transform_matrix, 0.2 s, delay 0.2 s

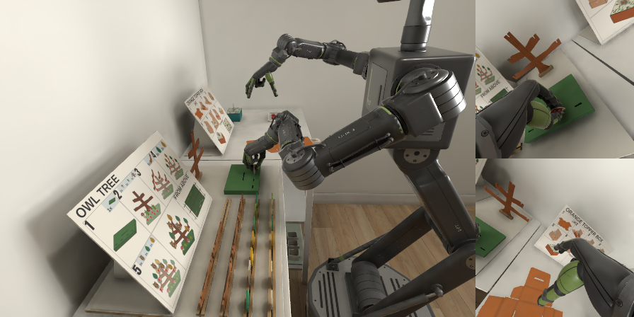R 476 -296 274, 0 0 -100, 100 8 0, 96, tips 15 -12 123, 24 105 124, 6 106 125, -10 40 66, -21 39 60. L 486 -42 55, 10 -1 -100, -99 -12 -10, 2, tips 15 -37 124, 24 -53 126, 7 -54 125, -10 -43 56, -22 -41 51. Base. Camera 339 877 554, 20 -87 -44, -98 -19 -7
right matrix: -0.078 0.997 0.003 0.476 0.997 0.078 -0.001 -0.296 -0.001 0.003 -1.000 0.274; gripper: 0.096; thumb: 0.015 -0.012 0.123; index: 0.024 0.105 0.124; middle: 0.006 0.106 0.125; ring: -0.010 0.040 0.066; little: -0.021 0.039 0.060
left matrix: 0.113 -0.989 0.098 0.486 -0.993 -0.115 -0.012 -0.042 0.023 -0.096 -0.995 0.055; gripper: 0.002; thumb: 0.015 -0.037 0.124; index: 0.024 -0.053 0.126; middle: 0.007 -0.054 0.125; ring: -0.010 -0.043 0.056; little: -0.022 -0.041 0.051
base: 0.000 0.000 0.000

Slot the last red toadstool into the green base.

right matrix: -0.078 0.997 0.002 0.476 0.997 0.078 -0.002 -0.296 -0.002 0.002 -1.000 0.274; index: 0.024 0.106 0.124; middle: 0.005 0.106 0.125; ring: -0.010 0.040 0.067
left matrix: 0.119 -0.988 0.099 0.487 -0.993 -0.121 -0.012 -0.042 0.024 -0.097 -0.995 0.065; gripper: 0.021; thumb: 0.015 -0.029 0.124; index: 0.024 -0.064 0.125; middle: 0.007 -0.065 0.125; ring: -0.010 -0.040 0.061; little: -0.021 -0.039 0.057
